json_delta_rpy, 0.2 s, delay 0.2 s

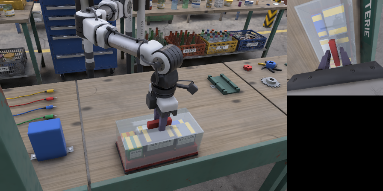R 879 -17 928, 0 1 -100, 100 1 0, 30. Base. Camera 1349 -242 1413, -76 27 -59, 30 95 4

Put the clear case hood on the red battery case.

{"arm": {"position": {"x": 0.0, "y": -0.2, "z": 48.6}, "grip": 0.54}}
